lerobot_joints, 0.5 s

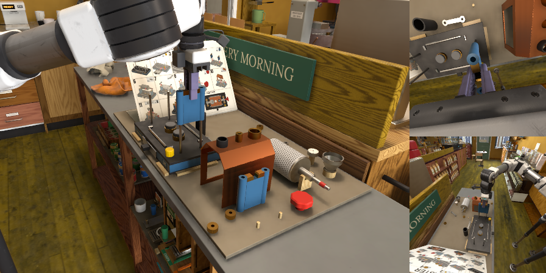R joints 36 106 -86 109 -74 88 57, 676 166 225, 1 1 -100, 28 -96 0, 13. Torso joints 663. Base. Camera 523 -588 494, 22 86 -46, 97 -24 2
{"j1.pos": 35.6, "j2.pos": 106.3, "j3.pos": -85.7, "j4.pos": 108.9, "j5.pos": -73.5, "j6.pos": 88.2, "j7.pos": 57.4, "grip.pos": 12, "t1.pos": 662.6, "forward.pos": 0.0, "left.pos": 0.0, "turn_left.pos": 0.0}

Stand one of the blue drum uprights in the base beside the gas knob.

{"j1.pos": 35.0, "j2.pos": 101.8, "j3.pos": -92.7, "j4.pos": 111.0, "j5.pos": -80.2, "j6.pos": 82.8, "j7.pos": 58.8, "grip.pos": 0, "t1.pos": 662.7, "forward.pos": 0.0, "left.pos": 0.0, "turn_left.pos": 0.0}
